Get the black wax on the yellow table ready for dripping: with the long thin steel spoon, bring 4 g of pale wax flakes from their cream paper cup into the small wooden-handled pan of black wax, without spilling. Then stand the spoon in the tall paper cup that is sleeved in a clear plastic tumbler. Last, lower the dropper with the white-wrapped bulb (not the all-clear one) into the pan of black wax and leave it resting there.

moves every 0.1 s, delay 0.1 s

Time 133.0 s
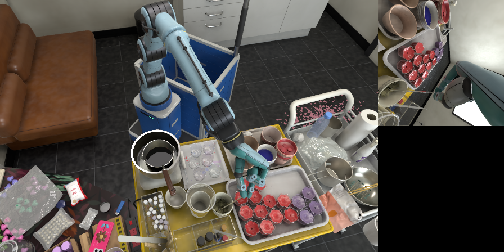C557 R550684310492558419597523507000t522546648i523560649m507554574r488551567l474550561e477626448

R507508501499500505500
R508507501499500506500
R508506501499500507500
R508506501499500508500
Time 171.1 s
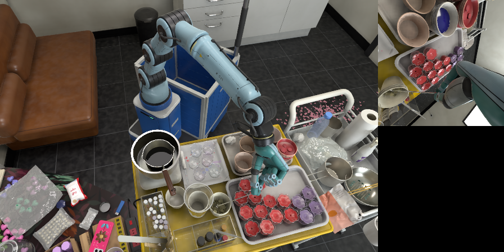C557 R560691314468549419579560505000t519546648i520560649m507554574r488551567l474550561e491633444

hold
hold
hold
hold
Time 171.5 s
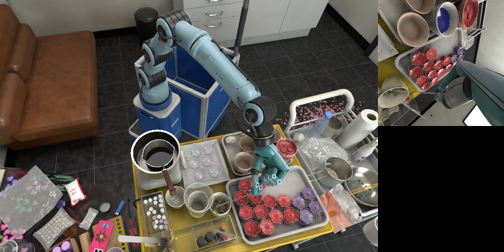C557 R560691314468549419579560505000t519546648i520560649m507554574r488551567l474550561e491633444

hold
hold
hold
hold
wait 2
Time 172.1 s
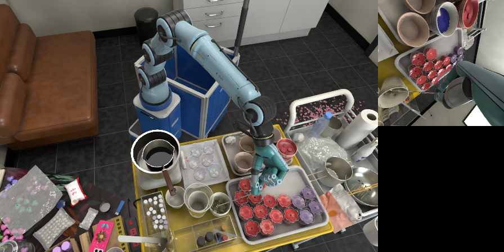C557 R560691314468549419579560505000t519546648i520560649m507554574r488551567l474550561e491633444

hold
hold
hold
hold
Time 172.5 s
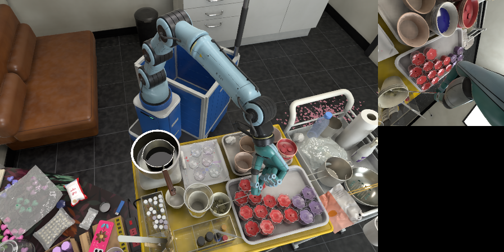C557 R560691314468549419579560505000t519546648i520560649m507554574r488551567l474550561e491633444

hold
hold
hold
hold
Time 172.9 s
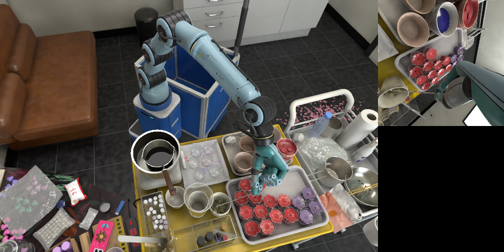C557 R560691314468549419579560505000t519546648i520560649m507554574r488551567l474550561e491633444

hold
hold
hold
hold
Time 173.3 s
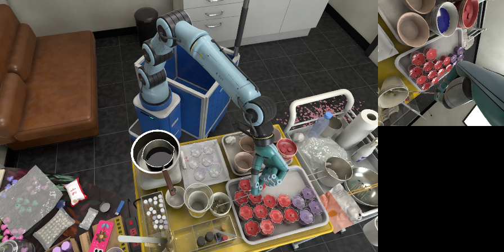C557 R560691314468549419579560505000t519546648i520560649m507554574r488551567l474550561e491633444

hold
hold
hold
hold
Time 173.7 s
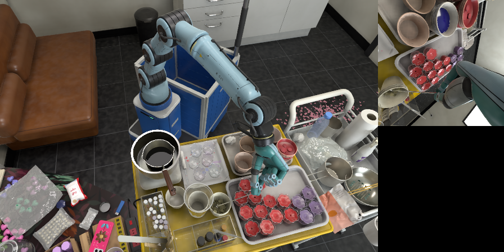C557 R560691314468549419579560505000t519546648i520560649m507554574r488551567l474550561e491633444

hold
hold
hold
hold
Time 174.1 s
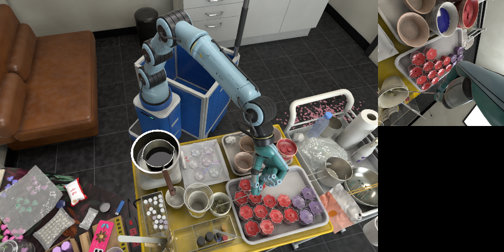C557 R560691314468549419579560505000t519546648i520560649m507554574r488551567l474550561e491633444

hold
hold
hold
hold
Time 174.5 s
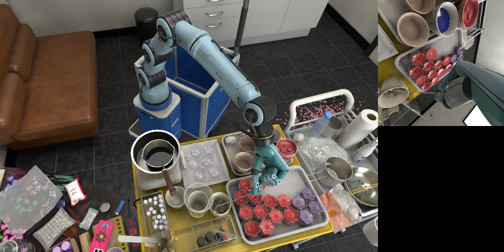C557 R560691314468549419579560505000t519546648i520560649m507554574r488551567l474550561e491633444

hold
hold
hold
hold
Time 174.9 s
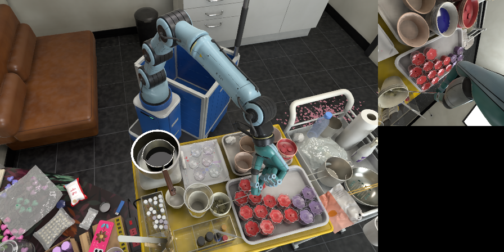C557 R560691314468549419579560505000t519546648i520560649m507554574r488551567l474550561e491633444

hold
hold
hold
hold
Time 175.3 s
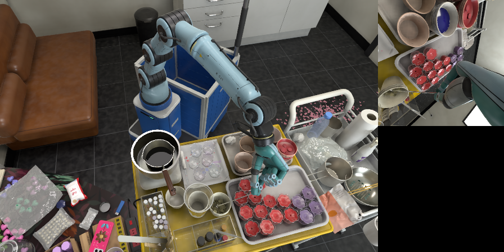C557 R560691314468549419579560505000t519546648i520560649m507554574r488551567l474550561e491633444

hold
hold
hold
hold
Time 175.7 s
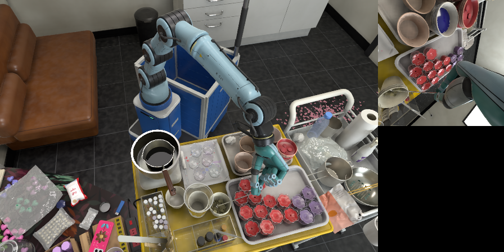C557 R560691314468549419579560505000t519546648i520560649m507554574r488551567l474550561e491633444

hold
hold
hold
hold
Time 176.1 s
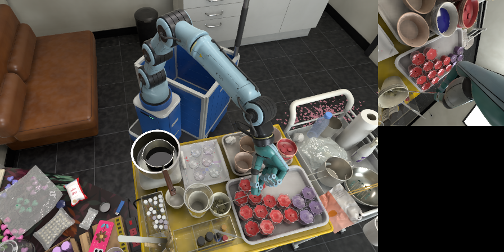C557 R560691314468549419579560505000t519546648i520560649m507554574r488551567l474550561e491633444

hold
hold
hold
hold
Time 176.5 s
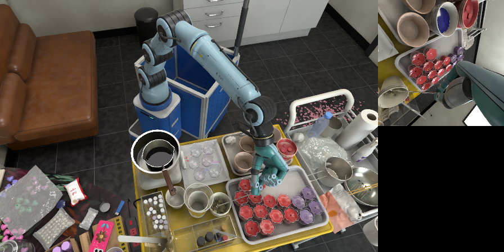C557 R560691314468549419579560505000t519546648i520560649m507554574r488551567l474550561e491633444

hold
hold
hold
hold
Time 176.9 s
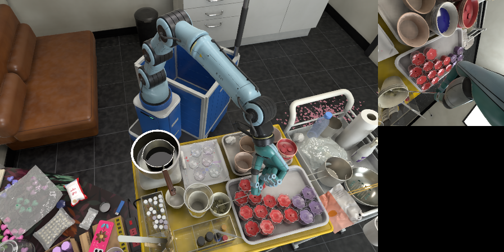C557 R560691314468549419579560505000t519546648i520560649m507554574r488551567l474550561e491633444

hold
hold
hold
hold
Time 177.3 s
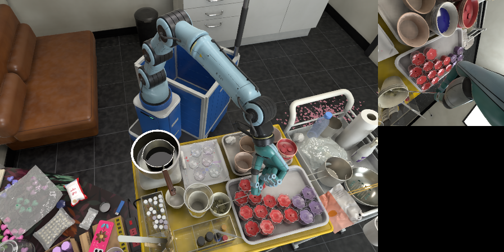C557 R560691314468549419579560505000t519546648i520560649m507554574r488551567l474550561e491633444

hold
R500500500500500501500
R503502500500500504500
R506505500500500507500
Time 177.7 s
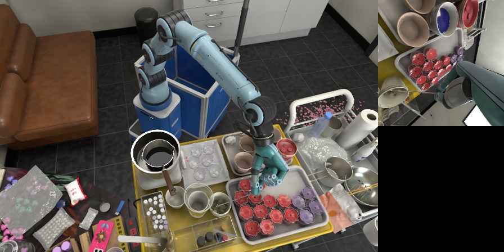C557 R560691314468549419579561505000t519546648i520560649m507554574r488551567l474550561e492633444

R508507501499501510500
R509508501499501511500
R510508501498501512500
R511510501498500514500
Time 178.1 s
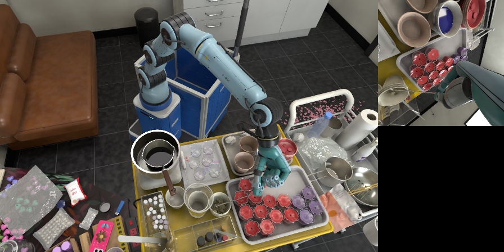C557 R561693314463545419574568504000t519546648i520560649m507554574r488551567l474550561e495635442

R513512501498500517500
R515511502498500520500
R514501502498500518500
R512490502498501515500
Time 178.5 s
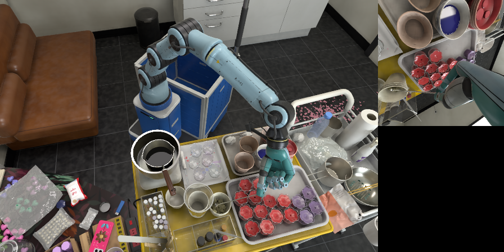C557 R565696315456537418560580503000t519546648i520560649m507554574r488551567l474550561e503640439

R508487501
R505492501
R502497501500500502500
R500499500
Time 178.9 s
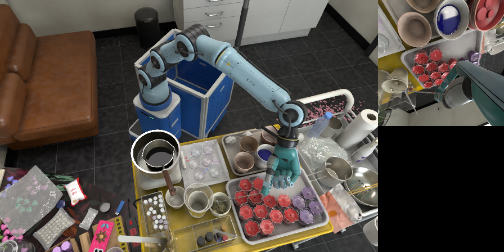C557 R568693315451529418550587501000t519546648i520560649m507554574r488551567l474550561e508643438

hold
hold
hold
hold
